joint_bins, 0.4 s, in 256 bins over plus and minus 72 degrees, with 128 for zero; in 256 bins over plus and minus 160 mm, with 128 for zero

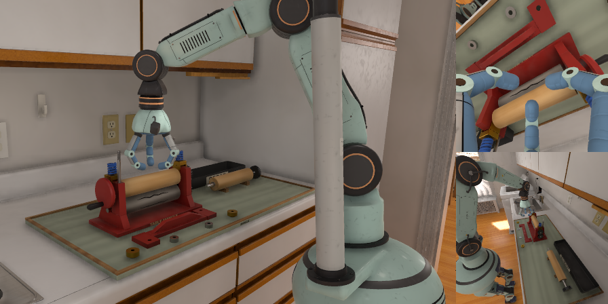R joints -35 14 99 -4 62 10, 383 263 176, 0 0 -100, 89 45 0, 36, tips 0 -26 132, 23 13 133, -22 13 133. Torso joints 292. Base. Camera -379 868 426, 63 -75 -21, -76 -65 4

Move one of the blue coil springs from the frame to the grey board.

125 134 104 128 146 102 65 128 128 128 128 128 128 128 128 128 128 128 128 128
